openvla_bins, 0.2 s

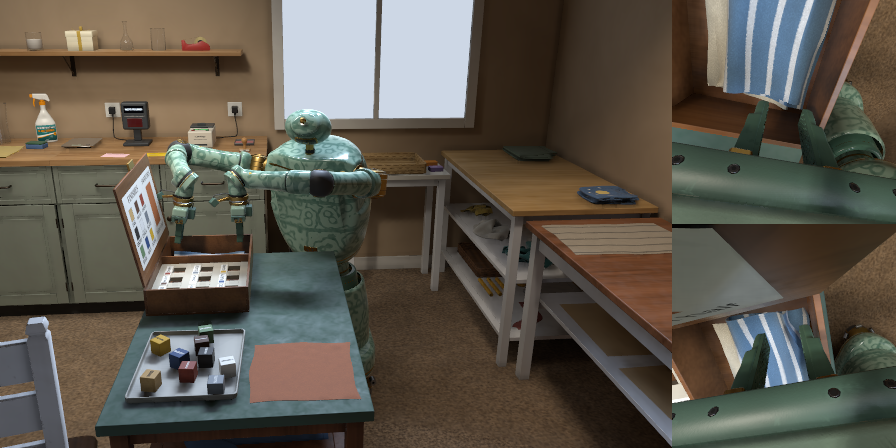R -542 47 2084, -18 94 30, -9 -32 94, 33. L -333 44 2102, -1 94 33, -9 -33 94, 34. Base. Camera 834, 1 -94 -33

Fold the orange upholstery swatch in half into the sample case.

131 118 122 128 128 128 77 130 118 122 128 128 128 82 128 128 128
